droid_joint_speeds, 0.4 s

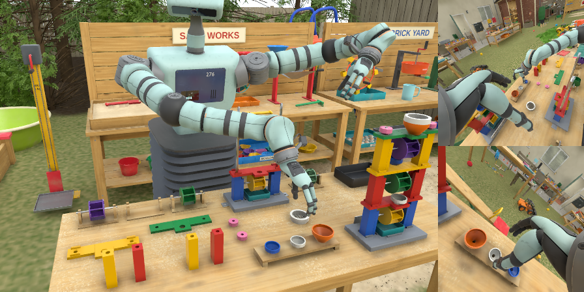R joints 91 8 -70 49 67 -73 94, 649 105 140, 1 16 -99, 100 -5 0, 65, tips 13 0 104, 17 78 106, 4 78 105. L joints 68 98 -42 93 162 -85 16, 476 333 381, -27 -42 -87, -84 54 0, 81, tips 13 10 103, 18 -89 104, 3 -90 105. Torso joints 200. Base. Camera 1275 -373 594, -87 34 -37, 36 93 1

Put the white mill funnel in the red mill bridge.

[-0.06, -0.08, 0.00, -0.29, -0.05, 0.26, -0.24, 0.19, 0.000, 0.000, 0.000, 0.000, 0.000, 0.000, 0.000, 0.000, 0.000, 0.00, 0.00, 0.00, 0.00, 0.00, 0.00, 0.00, 0.00, 0.000, 0.000, 0.000, 0.000, 0.000, 0.000, 0.000, 0.000, 0.000, 0.000, 0.000, 0.000, 0.000]
